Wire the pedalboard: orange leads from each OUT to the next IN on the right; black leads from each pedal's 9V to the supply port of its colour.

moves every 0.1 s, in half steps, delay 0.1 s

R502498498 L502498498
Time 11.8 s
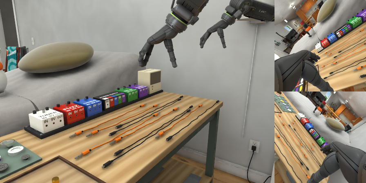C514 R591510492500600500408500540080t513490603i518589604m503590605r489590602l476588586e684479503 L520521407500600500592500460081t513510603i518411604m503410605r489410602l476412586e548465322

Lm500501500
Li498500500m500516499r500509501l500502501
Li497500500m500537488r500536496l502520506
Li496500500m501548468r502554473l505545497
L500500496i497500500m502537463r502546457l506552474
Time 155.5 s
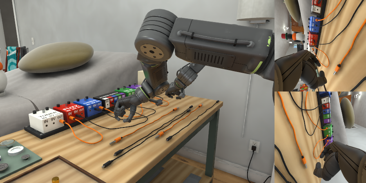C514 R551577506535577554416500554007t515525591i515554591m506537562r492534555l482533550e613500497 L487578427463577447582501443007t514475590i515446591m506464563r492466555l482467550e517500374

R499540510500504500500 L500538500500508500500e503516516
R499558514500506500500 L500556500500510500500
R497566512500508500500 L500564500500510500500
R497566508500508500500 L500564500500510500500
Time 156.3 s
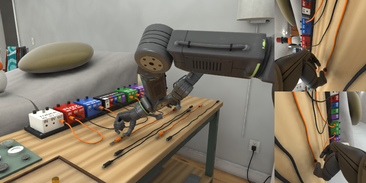C514 R551593508538577552419500559007t515525591i515554591m506537562r492534555l482533550e608511496 L487593427459576450577500437007t514475590i515446591m506464563r492466555l482467550e517509377

R502516498 L500514500
L502508498
hold
hold
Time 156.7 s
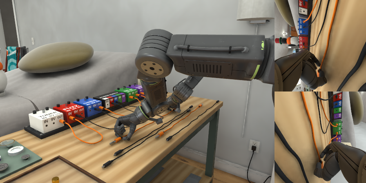C514 R551596508539576552420500560007t514525590i515554591m506537562r492534555l482533550e607514495 L487596427458576451577500436007t514475590i515446591m506464563r492466555l482467550e517511377

hold
Rt501504500i501495500 Lt500496500i500505500
hold
hold
Ri500495500 Li500505500
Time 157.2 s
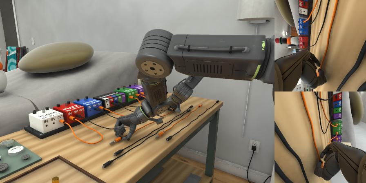C514 R551596508538577552420500560005t514527590i515553591m506537562r492534555l482533550e607514495 L487596427458576451577500436005t514473590i515447591m506464563r492466555l482467550e517511377

Rt500502500 Lt500498500
Ri500496500 Li500505500
Rt500503500i500496500 Lt500497500i500505500
Rt500503500
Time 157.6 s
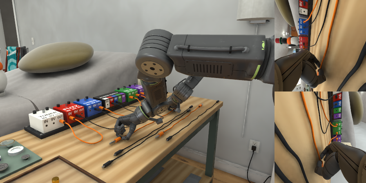C514 R551596508538577552420500560000t514530590i515549591m506537562r492534555l482533550e607514495 L487596427458576451577500436000t514470590i515451591m506464563r492466555l482467550e517511377

Rt500503500i500496500 Lt500501500i500501500
Rt500501499i500499499 Lt501498499i501503499m500500499
Rt501503498i501496498m500500498r500500498l500501498 Lt501496498i501505498m500500497r500500497l500500498
Rt501504498m500500497l501500498 Ll501500498
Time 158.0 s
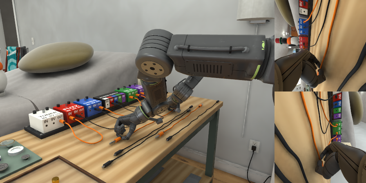C514 R551596508538577552420500560000t514532591i515547592m506537562r492534555l482533550e607514495 L487596427458576451577500436000t514469590i515452592m506464563r492466555l482467550e517511377

R502500498r500500497e494494496 L502500498m500500497
R502494498m500500497l501500498 L502494498m500500497r500500498l501500498
R502476498m500500497r500500498 L502476498r500500498e500480496
R502448498r500500498l500500498 L502448496m500500497r500500498l500500498e501460492
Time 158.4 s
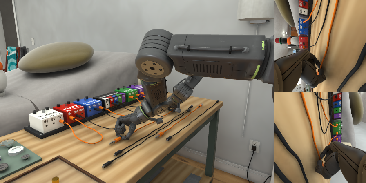C514 R551596508538577552420500560000t514532590i516547591m506537559r492533553l483533548e607513495 L487596427459576451577500436000t515469590i516453592m506463559r492466552l483467548e517511377

R504414496t500502499i500497499m500500497r500500498l500500498 L504416496t500497499i500503499r500500498l500500498e500440480
R506388496t500501499m500500499r500501498l500501499e518416499 L506390496t500498499r500499499e502428474
R506374494r500501499e517394489 L506374494e505422466
R506368494e518386479 L506368494t500497499m500500501e507420464
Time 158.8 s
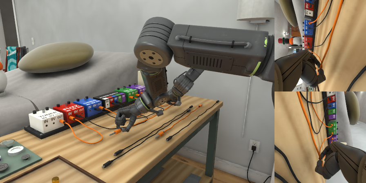C514 R551587508538577552420500559000t514532590i516547591m506537556r492533551l482533545e610505496 L487587427459577451577500436000t515469590i515454592m506463556r492466550l482467545e517503374

R506372494m500500501e523398482 L506372494l500500501e514416469
R506382496t501503499e524408478 L504382494e524416480
R504398498i501497499e522422476 L504398496t501496498i501504498e525426484
R504414498i500498499e520438477 L504414498t500497498i500503498e521444486
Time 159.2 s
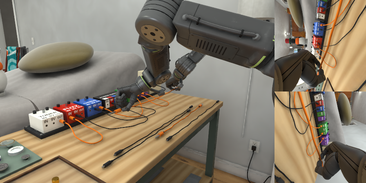C514 R552564507538577552419500559000t514531590i516547591m506537557r492534550l482534545e614487493 L488564426458577451577500436000t514469591i515454592m506463557r492465550l482467546e519489369

R502436498t500502499 L502436498
R500460498
L500484498t500497499
hold
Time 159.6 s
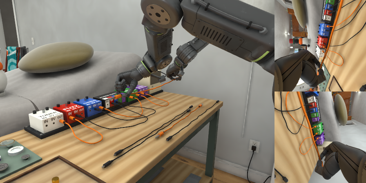C514 R552553507538577552420500559000t514531590i516547591m506537557r492534550l482534545e617479490 L488553426459577451577500436000t515469590i516454592m506463557r492465550l482467546e522481366

hold
hold
B501501500
B506506500
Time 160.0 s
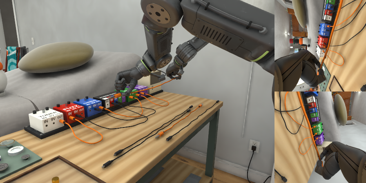C514 R552552507539577552420500559000t514531590i516547591m506537557r492534550l482534545e617479490 L488552426459576451577500436000t515469590i516454592m506463557r492465550l482467546e522481366

B516515500
B528526499
B537535499
B541540499
